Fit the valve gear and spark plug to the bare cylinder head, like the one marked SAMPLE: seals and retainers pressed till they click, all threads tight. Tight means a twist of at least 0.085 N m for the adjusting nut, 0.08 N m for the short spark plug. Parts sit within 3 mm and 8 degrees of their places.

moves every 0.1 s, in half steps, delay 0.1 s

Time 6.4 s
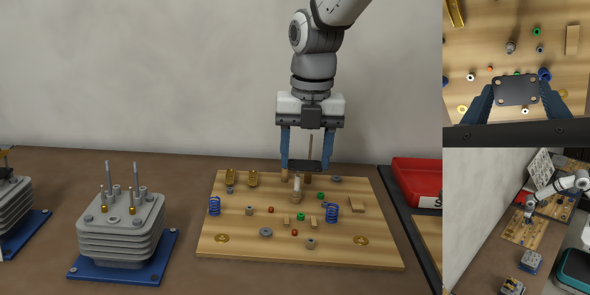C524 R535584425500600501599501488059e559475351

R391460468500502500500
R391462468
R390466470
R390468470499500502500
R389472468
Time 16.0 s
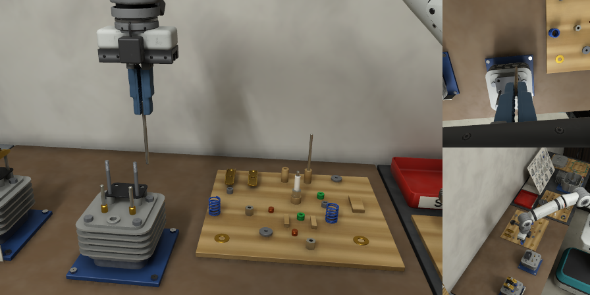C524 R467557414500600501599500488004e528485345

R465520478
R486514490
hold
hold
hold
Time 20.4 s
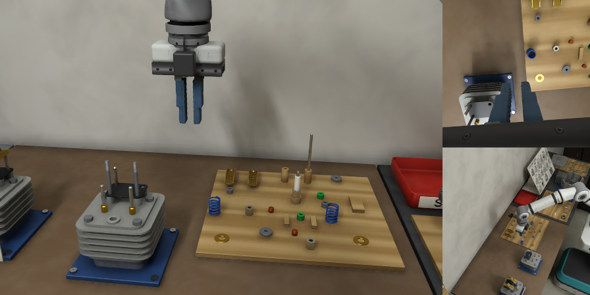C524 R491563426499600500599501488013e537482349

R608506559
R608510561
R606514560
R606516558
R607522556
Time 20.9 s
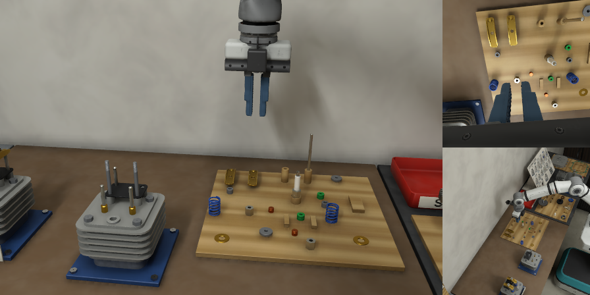C524 R519566442500600500599501488013e550483357

R605528558
R595536553
R583542545
R554540529
R527532514
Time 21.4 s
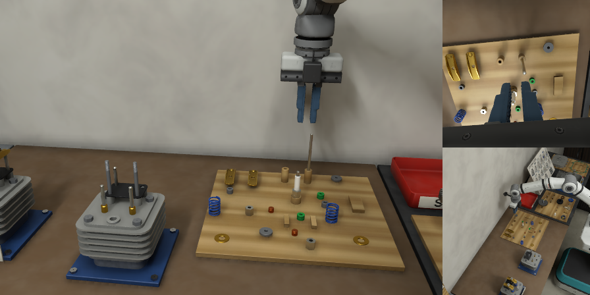C524 R545575456500600500599500488013e561491367

R509518505
hold
hold
hold
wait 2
R500516500
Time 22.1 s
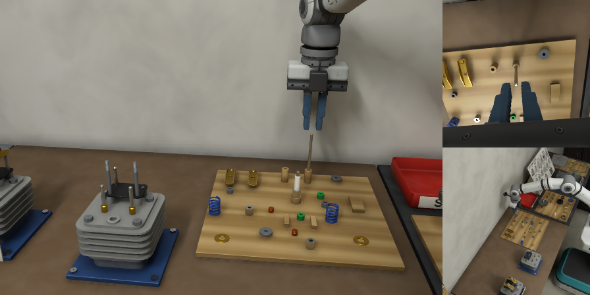C524 R547579457500600501599500488013e562494369

R500532500
R500538500
R501532498
R501518498
hold
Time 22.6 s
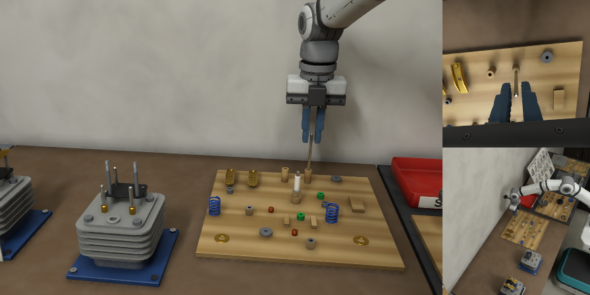C524 R547586457500600500599500488013e562496371

hold
R498500499500500500487
hold
hold
hold
hold
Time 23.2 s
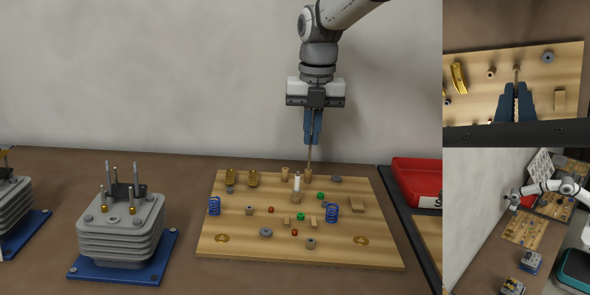C524 R546586457500600500599500488004e562496371

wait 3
R500482500
R500464500
R501450498
R501444498
R497438497
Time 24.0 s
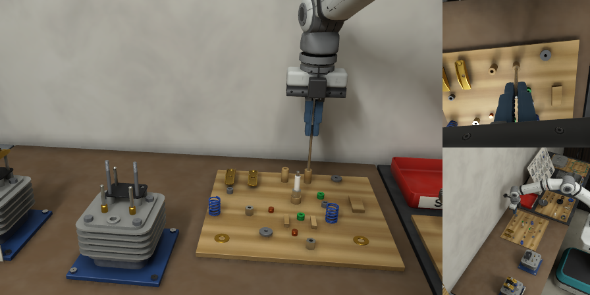C524 R546580457500600501599500488004e562494369

R489436493
R463438477
R435448457
R412458443
R401466436
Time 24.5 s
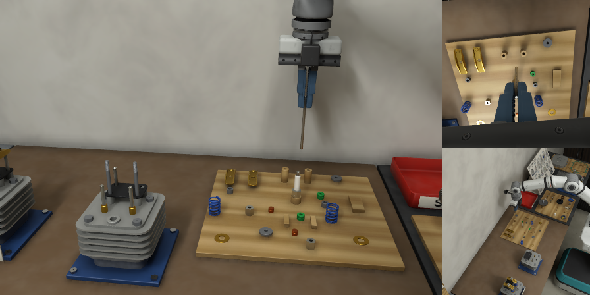C524 R539565452500600501599500488004e560487363

R398472433499500502500
R396478432
R396482432
R396486434
R396490432
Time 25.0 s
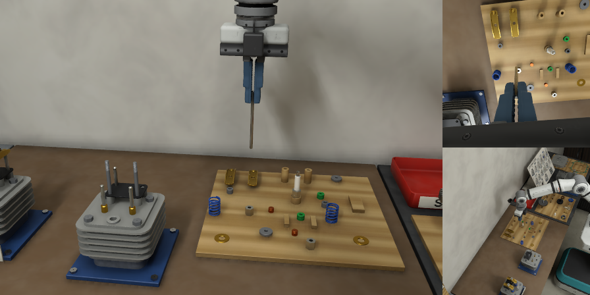C524 R512558434500600501599501487004e549479351

R394492432
R394496432
R396500432
R401506436
R412512443
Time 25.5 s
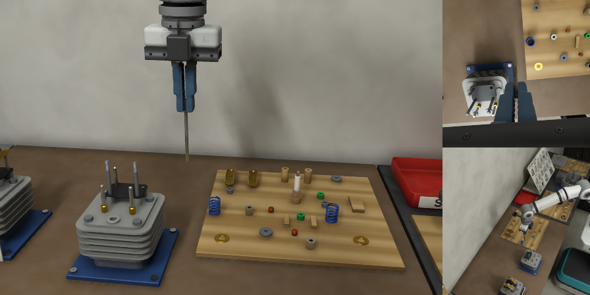C524 R484556416499600501599501488004e537477343

R436518460
R463520477
R486514490
hold
hold
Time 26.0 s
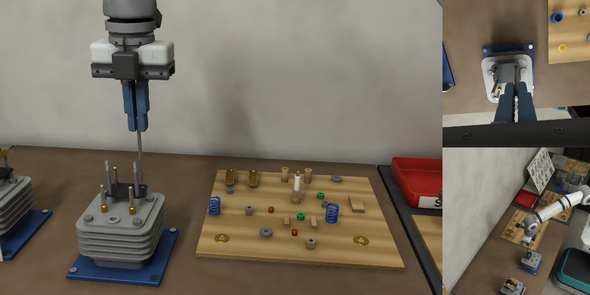C524 R469560407499600500599501488004e530480340

hold
R500506500
R498512499
R498516499
R500518500
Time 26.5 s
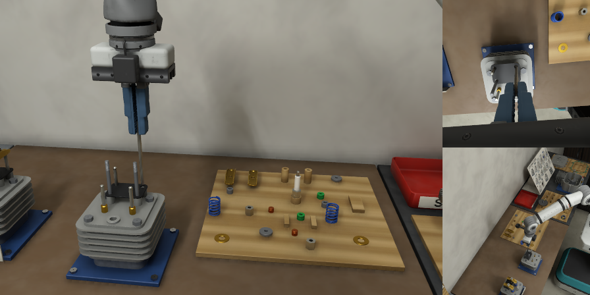C524 R469562407499600500599501488004e530480340

R500530500
R500544500
R500552500
R500552500
R500550500
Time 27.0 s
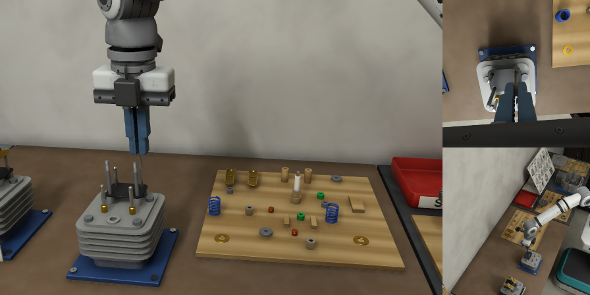C524 R469571407499600500599501488004e528482342

R500546500
R500536500
R501520498
R501508498
hold
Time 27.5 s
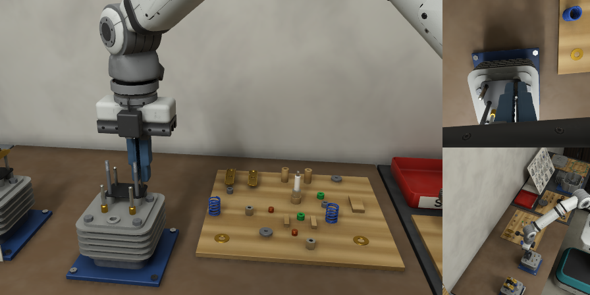C524 R469582407499600500599501488004e526485344

hold
hold
R500502500500500500510
R500502500500500500509
hold
hold
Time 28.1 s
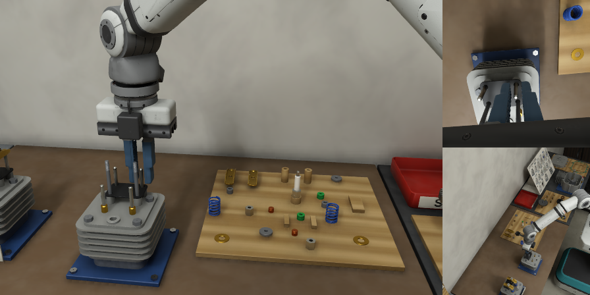C524 R469582407499600500599501488014e526485344

R500496500
R500480500
R500464500
R502452501
R506454500
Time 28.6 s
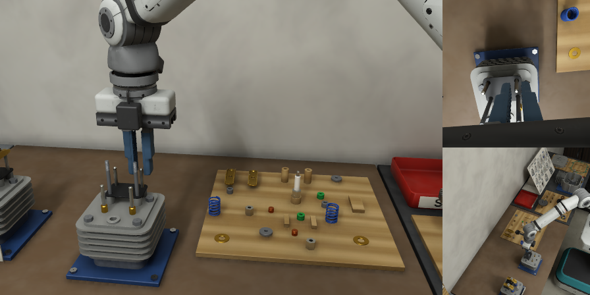C524 R469577407499600500599501488013e527484343

R523478498
R542508497500500500522
R566538499
R581560499
R588572497
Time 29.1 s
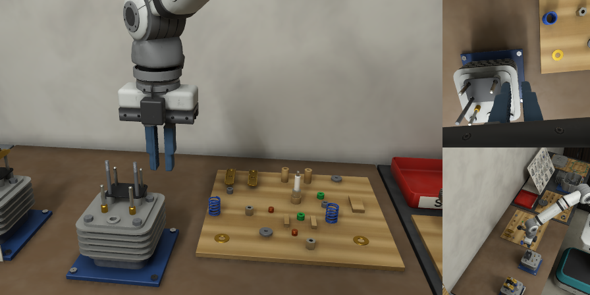C524 R480578407499600501599501488018e532479342

R586578497
R575580498
R563576498
R542560499
R521542498
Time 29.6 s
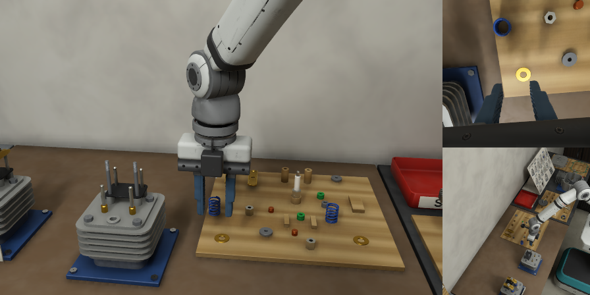C524 R499599406499600500599501487035e538479346

R507520498
R502506501
hold
hold
R500514500
R500528500
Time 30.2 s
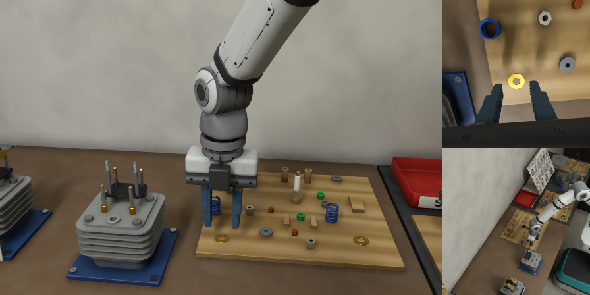C524 R501603406499600501599501488035e538481349

R500534500
R500526500
R501514498
hold
hold
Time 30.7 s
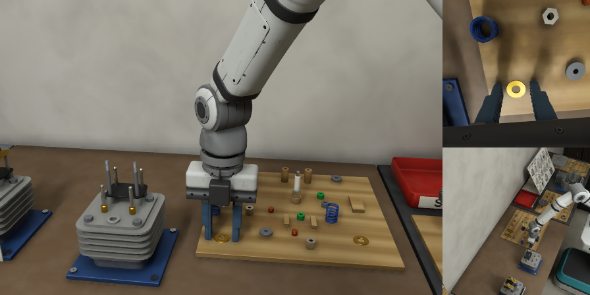C524 R501609406499600500599501487035e537484351

R500500500500500500479
hold
hold
hold
hold
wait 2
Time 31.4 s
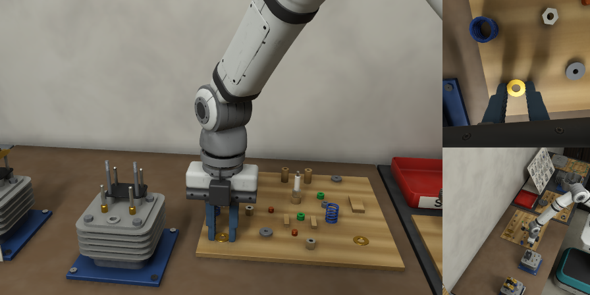C524 R501609406499600501599501487023e537485351

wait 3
R498502499
hold
hold
R498484499
R498462499
R494428498
R487406494
R471392492
